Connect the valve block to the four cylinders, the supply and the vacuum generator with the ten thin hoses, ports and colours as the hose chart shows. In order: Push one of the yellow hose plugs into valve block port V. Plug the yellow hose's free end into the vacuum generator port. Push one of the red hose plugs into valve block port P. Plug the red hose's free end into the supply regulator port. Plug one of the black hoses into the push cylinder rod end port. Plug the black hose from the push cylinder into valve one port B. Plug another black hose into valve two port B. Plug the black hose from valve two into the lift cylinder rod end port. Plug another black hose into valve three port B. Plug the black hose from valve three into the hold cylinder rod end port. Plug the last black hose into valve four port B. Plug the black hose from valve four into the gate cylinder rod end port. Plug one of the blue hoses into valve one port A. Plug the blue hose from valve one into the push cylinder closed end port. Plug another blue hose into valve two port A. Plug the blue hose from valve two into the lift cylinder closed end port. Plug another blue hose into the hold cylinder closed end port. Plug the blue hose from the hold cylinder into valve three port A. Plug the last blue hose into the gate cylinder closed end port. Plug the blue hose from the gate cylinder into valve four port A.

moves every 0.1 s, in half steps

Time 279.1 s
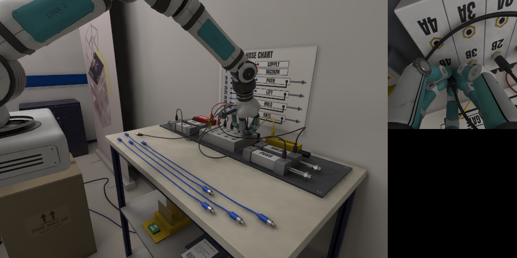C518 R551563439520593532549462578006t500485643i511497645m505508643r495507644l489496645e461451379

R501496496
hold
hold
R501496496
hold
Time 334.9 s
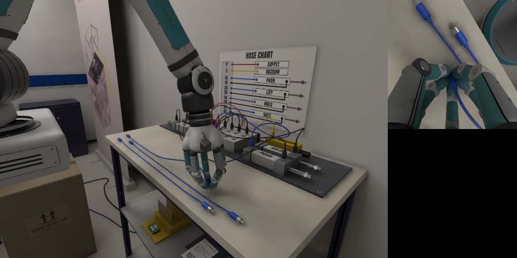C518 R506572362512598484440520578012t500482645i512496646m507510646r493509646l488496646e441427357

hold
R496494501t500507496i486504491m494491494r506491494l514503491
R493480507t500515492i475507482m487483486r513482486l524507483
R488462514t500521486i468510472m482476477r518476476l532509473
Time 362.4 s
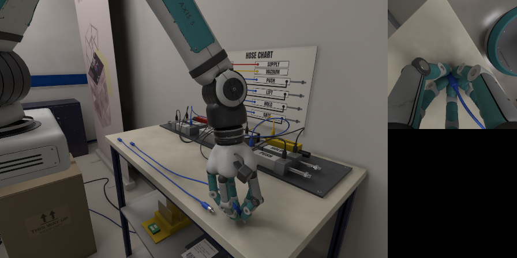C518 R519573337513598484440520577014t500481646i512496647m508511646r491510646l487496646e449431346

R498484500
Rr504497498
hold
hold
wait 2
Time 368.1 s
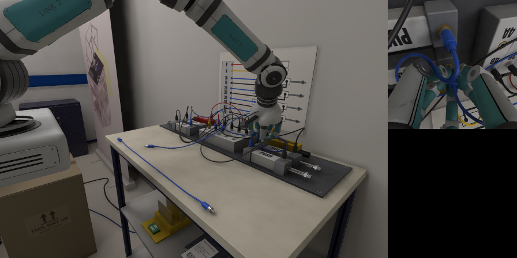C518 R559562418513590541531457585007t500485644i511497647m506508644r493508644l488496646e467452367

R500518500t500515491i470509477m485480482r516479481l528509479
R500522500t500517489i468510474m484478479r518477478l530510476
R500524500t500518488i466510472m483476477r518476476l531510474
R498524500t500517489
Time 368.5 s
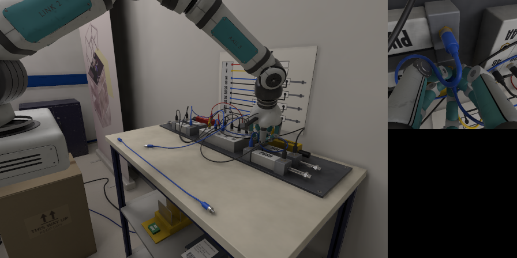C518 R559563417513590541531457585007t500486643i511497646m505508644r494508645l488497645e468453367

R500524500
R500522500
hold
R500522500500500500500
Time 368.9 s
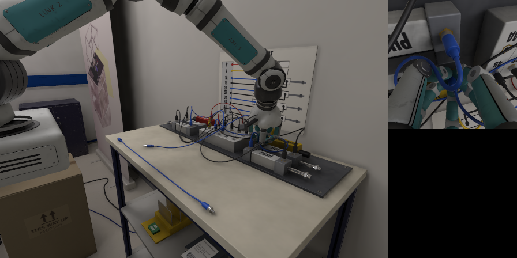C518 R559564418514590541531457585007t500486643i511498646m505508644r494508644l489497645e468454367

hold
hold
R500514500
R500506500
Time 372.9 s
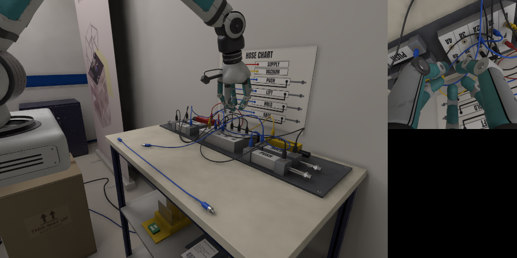C518 R531534424518596521562472573027t500478647i521493646m513518647r487518647l479493647e439428367

R374522531485544518500
R375522529485546520500
R377522529487546522500
R377522527489546523500
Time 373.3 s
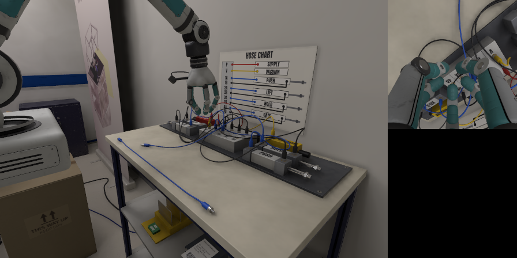C518 R503539430509599506586489549027t500478647i521493646m513518647r487518647l479493647e429425371

R377522527491546523500
R375522527493544523500
R377522527495542523500
R379526525497540522500
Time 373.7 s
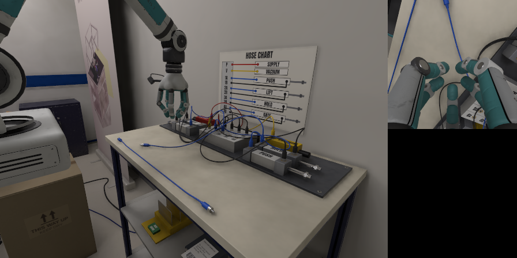C518 R475545436494600499598506518027t500478647i521493646m513518647r487518647l479493647e424424374

R392538523499534518500
R410552520502528516500
R440564512502520512500
R469568506503514510500
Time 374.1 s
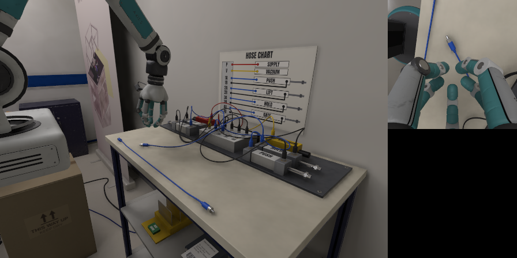C518 R455556441483599501599517497027t500478647i521493646m513518647r487518647l479493647e422425379

R490560503501508506500
R498544500502504502500
R500522498
R501506496
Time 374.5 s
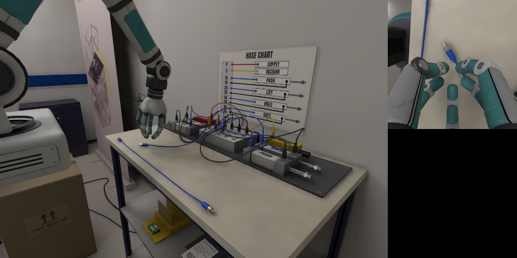C518 R454566442480598502598520493027t500478647i521493646m513518647r487518647l479493647e426429384

hold
hold
hold
hold
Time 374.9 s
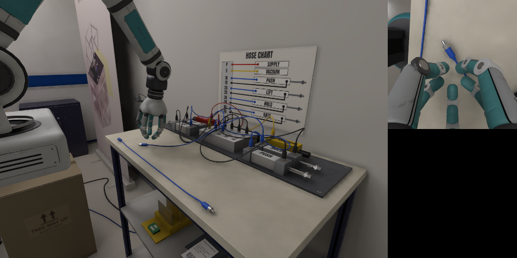C518 R454566442480598502598520493027t500478647i521493646m513518647r487518647l479493647e426429384

hold
R501496496
hold
hold
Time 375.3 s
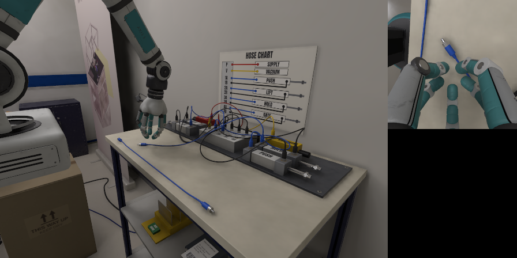C518 R454566441480598502598520493027t500478647i521493646m513518647r487518647l479493647e426429384

hold
hold
hold
R483506506500498500500
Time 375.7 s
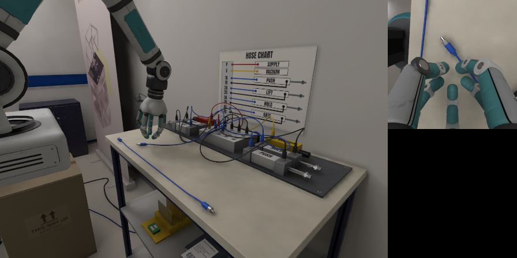C518 R454566441480598502598520493027t500478647i521493646m513518647r487518647l479493647e426429384

R467516516
R463524517498496500500
R468528514
R481530507500498502500
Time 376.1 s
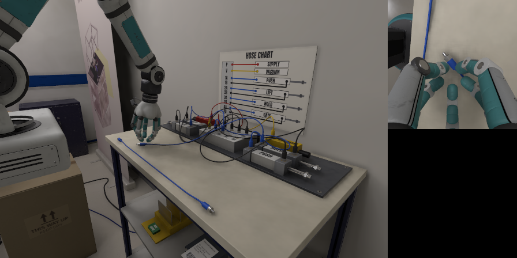C518 R447571445480598500598520495027t500478647i521493646m513518647r487518647l479493647e425431389

R494526501
R500520498
R500512498
hold
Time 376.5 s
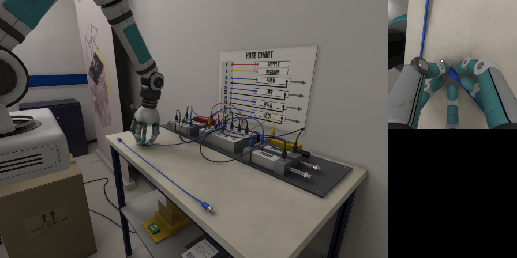C518 R446575446479598500598521496027t500478647i521493646m513518647r487518647l479493647e426434392

R498504498
R496504497
R492504497t500499500
R490504497
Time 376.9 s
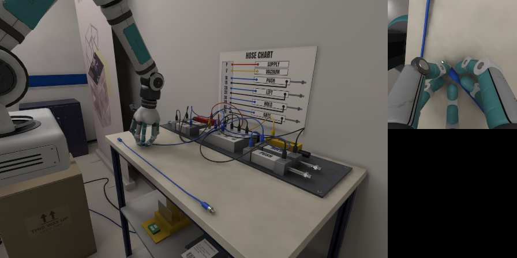C518 R446576446479598501598521496026t500480646i521493646m513518647r487518647l479493647e426434392

R490504497t500500501i499501500m498498500r501498500l501501500
R492502497t500501502i496502500m497496500r503496500l505502500
R494502497t500501502m496496500r503496500
R494504497t500501502i495501500m499499499r503495500l505502500
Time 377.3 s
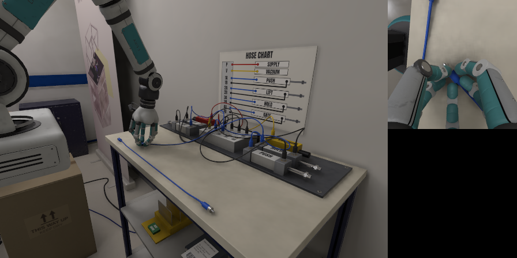C518 R444576446479598501598521496020t500485645i518494647m512516648r489515647l483494647e426433392

Rt500502502i495501500r503495500l505502500
R495504495t500497502i495501500r500499499l505502500
Ri495502500l506502500
Rt500495501i495502500l506502500
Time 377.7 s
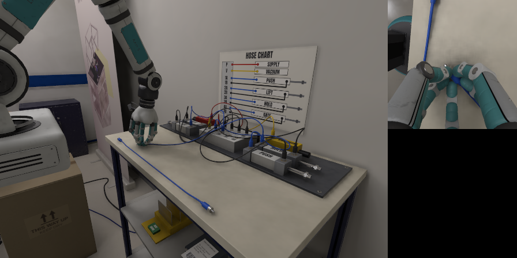C518 R444575446479598501598521496018t500487645i513496647m512517647r489513647l488496647e425433392

R497502495i495502500l506502500
R497496495i498501500l508502502
R497490495t500500501i495502497m497495498r503497498l506501497
R497482495t500505498i491503494m495492496r506494496l509502492
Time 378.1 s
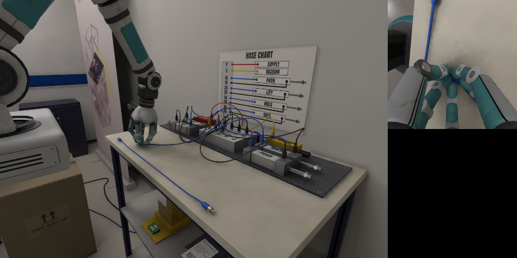C518 R443575446479598500598521496019t500483646i510497647m512516647r490513646l493498649e425433391

R498478498
R500484498t500504498m496496497r504495497l505502495
Rt500497501i502499501m502503502r497502502l498499501
Rt500501502i499500502m500500502r499500502l502500504
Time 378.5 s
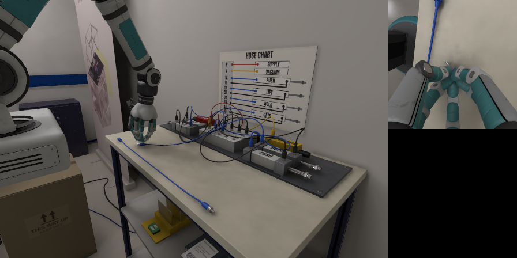C518 R443572446479598500598521496012t500486645i507498645m508512645r493511645l494498645e424431390

Ri497500503r501498502l503501504
R505494497t500498500i508497500m501501501r498502500l497499502
R521482493t500494499i512496498m503504500r496505499l484495498
R534472489t500494499i512496499m504505500l482494499
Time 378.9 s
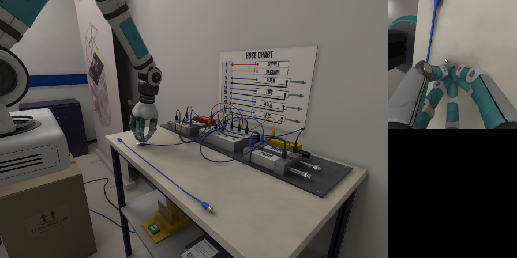C518 R444571446479598500598521496016t500484647i510497647m509513647r491513647l494498650e424431389

R534472489r497504500l488496497
R527480492t500498500
R513490496l499500499
R503496496
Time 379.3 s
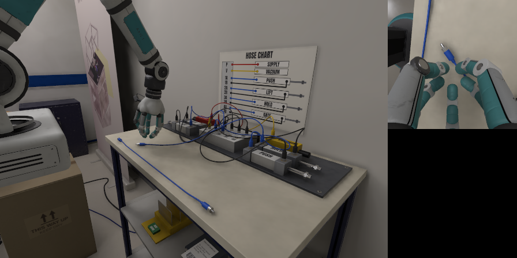C518 R451566444479598501598521496027t500478646i520494647m513518647r488517646l480493646e425430386

hold
hold
R486506502502500498500
R473516506
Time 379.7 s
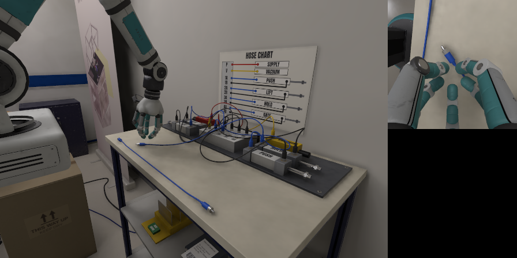C518 R449567445480598501598520496027t500478646i520494647m513518647r488517646l479493647e425430386

R473524506500502500500
R477528505
R488528500502502500500
R496524497
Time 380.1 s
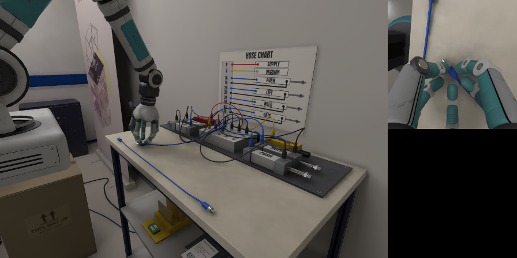C518 R445573446480598501598520495027t500478646i520494647m513518647r488517646l479493647e425432390

R498518498
R498510498
R500504498
hold
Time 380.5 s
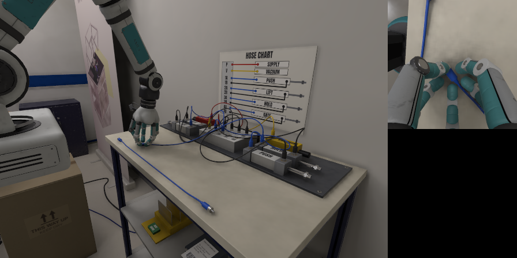C518 R445576446480598502598521494027t500479646i520494647m513518647r488517646l479493647e426433392

R496502497
R492502497
R492502497t500499501
R492502497t500498502
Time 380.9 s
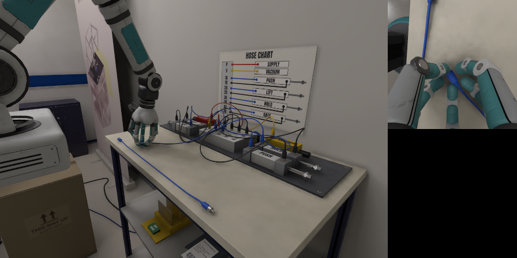C518 R444576446480598502598521494026t500480646i520494647m513518647r488517646l479493647e425433392

R494500497
Rt500497502
hold
hold
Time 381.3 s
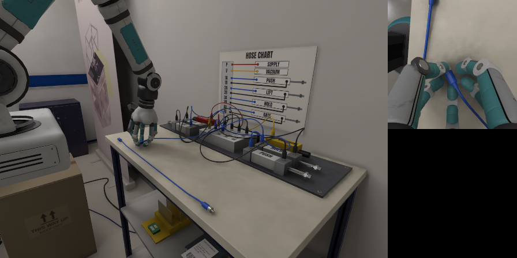C518 R444576446480598502598521495027t500478647i520494647m513518647r488517646l479493647e425433392

R497502495t500501500i496501500m498497500r502497500l504501500
Ri494502500m497496500r503496500l505502500
R496500497m497496500l506502500
Ri494502500m497496500r503496500l506502500
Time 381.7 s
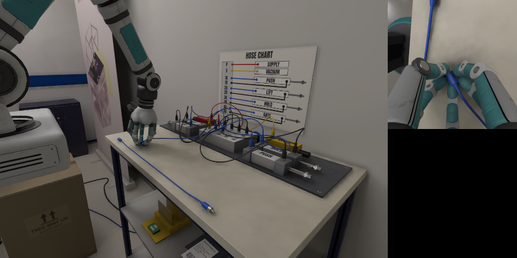C518 R443576446480598502598521495021t500480646i515495647m510514647r490514647l484495647e425433392

R496500497i494502499m497496500r503496500l506502499
Rt500499500i494502499m497495499r500500499l506502499
Rt500500501i497501499m499498499r501498499l502500499
R497498495t500503499i494501497m496495497r504494497l506501497
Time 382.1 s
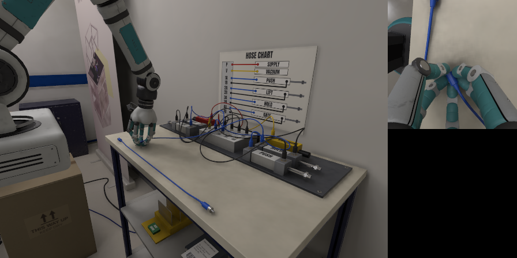C518 R443576446480598502598520494018t500481646i512497647m509512647r490514647l486496648e425433392

R499492496t500505498i492502495m494493495r507491495l509502495
R498488498i492502495r506492495
R500480498i492502495m495495496r505495496l509503495
R501476496
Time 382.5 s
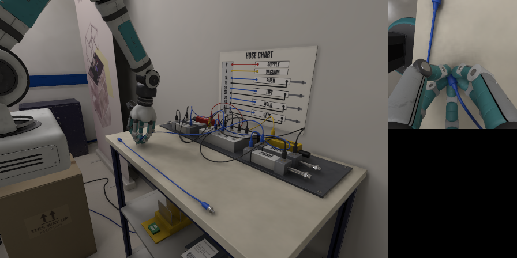C518 R443573446480598502598520494012t500483645i511496647m508510646r492510646l487496647e424432390

R501484496
Rl509502495
hold
Rr504497498
R500496498t500504498i488504493m494494496r506494496l513504492
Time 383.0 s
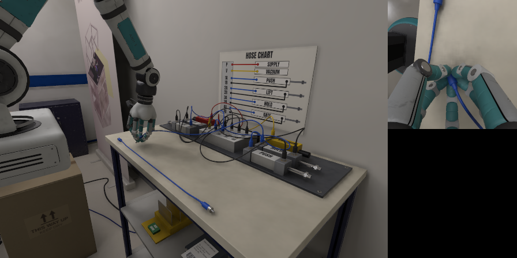C518 R443572446480598502598520494012t500484645i511496647m508510646r492510646l487496647e423431389

R507484497t500511494i478507485m488486489r512486489l523507484
R515468496t500519488i468510473m482477478r518477478l533510473
R527448496500500498500t500519487i467510471m481476476r519476477l534510471
R541430494499502496500t500518488m482477477r518477478
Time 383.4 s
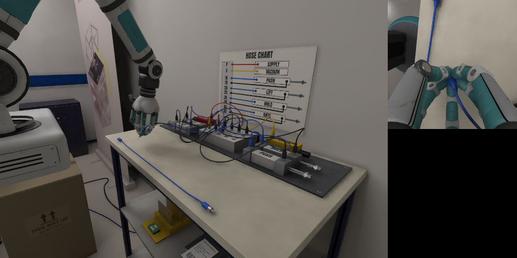C518 R447563446481598502598519494007t500486644i510496646m506508645r493509644l488497646e422428385

R558420492499504492500i468510473m483478478l534509471
R574420490498504488500l533509472
R589430488498506484500r518478479
R601444486499506482500m483478479
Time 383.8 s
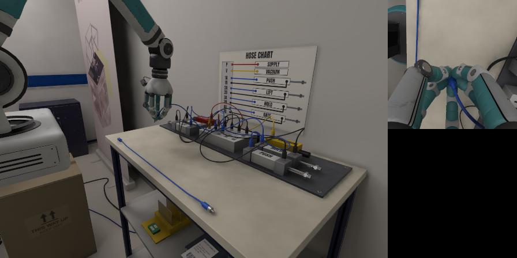C518 R465547444491600502599509490007t500486644i510496646m506508644r493508644l488496646e421424377

R607460485497506481500
R609468485497508479500i468510472l534509471
R609472483497508479500
R609472483497508479500t500519487i468511473m482476476r518476476l532510473
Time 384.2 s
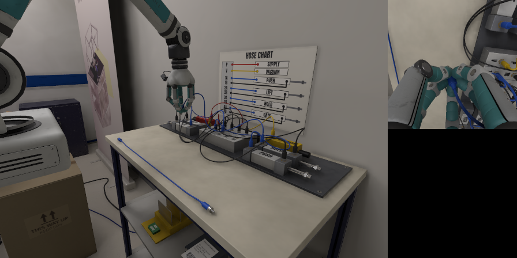C518 R487541441503600500599497485007t500486644i511496646m506508644r493508644l488496646e426426376

R611472484497508477500
R611474484495508477500
R611474486495508479500
R609476485497506481500
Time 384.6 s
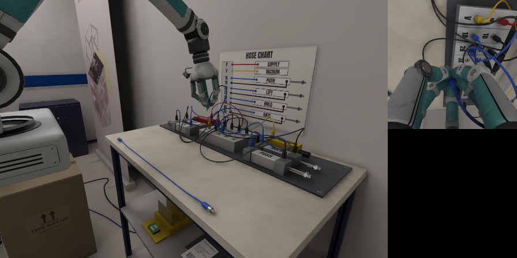C518 R515534438520598496596480479007t500486644i511497646m506508644r493508644l488497646e433429378

R607488485498506484500
R599506486498504486500
R572536490497502490500
R539558493499502492500
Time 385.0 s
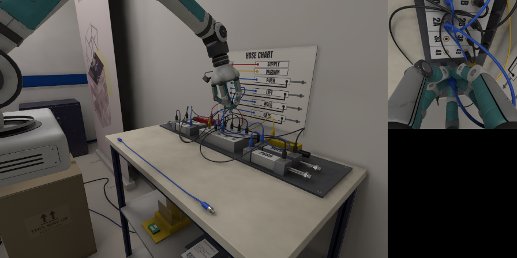C518 R534538435528596493593471476007t500486644i511497646m506508644r493508644l488497646e443436381

R515558496
R502544498
R498524498
hold
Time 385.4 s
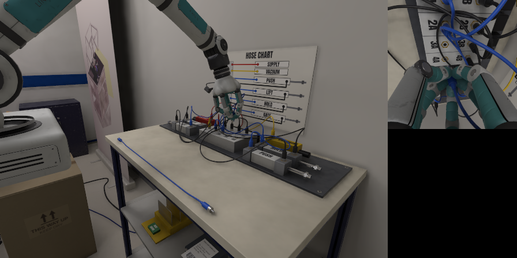C518 R535547435529595493592470476007t500486644i511497646m506508644r493508644l488497646e446440383

R498500498
hold
hold
hold
R493516505499500496500
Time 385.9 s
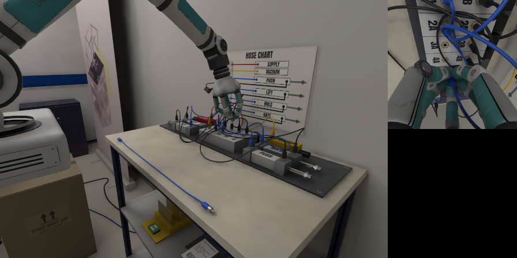C518 R535547436530595493592469476007t500486644i511497646m506508644r493508644l488497646e446440383

R488534510497500490500
R488544510498500488500
R491542507498500488500
R494534501497500492500
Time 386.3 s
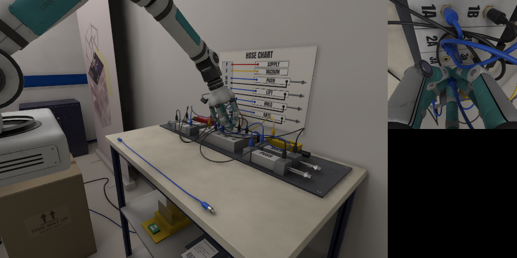C518 R533557438538592491589461477007t500486644i511497646m506508644r493508644l488497646e446442387

R496524499
R498512498500500498500
hold
hold
hold
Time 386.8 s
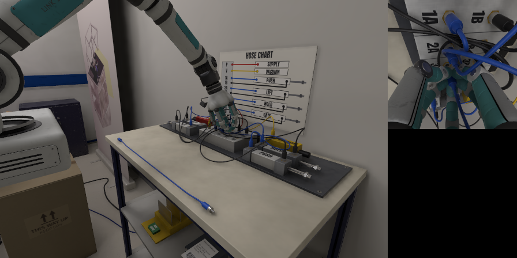C518 R533559438539592491589460477007t500486644i511497646m506508644r493508644l488497646e446443388

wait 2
R501502496
R501508496
R500512498
R500514498
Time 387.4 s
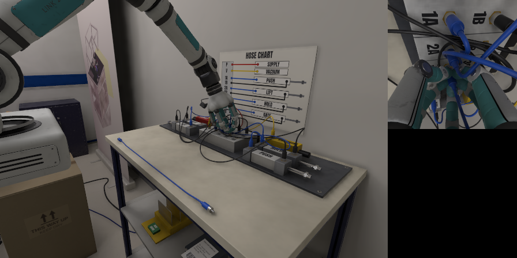C518 R533560438539592491589460477007t500486644i511497646m506508644r493508644l488497646e447444389

R501516496
R501518496
R501520496
R499522496
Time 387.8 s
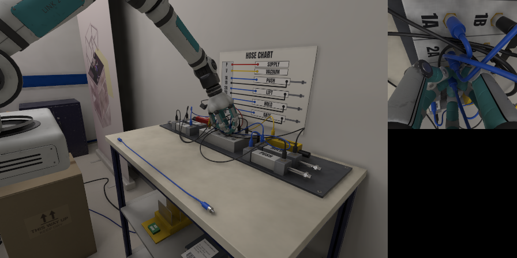C518 R533561438539591491589460477007t500487643i511497646m506508644r494509644l488497646e447444389

R499522496
R501520496
R501518496
hold
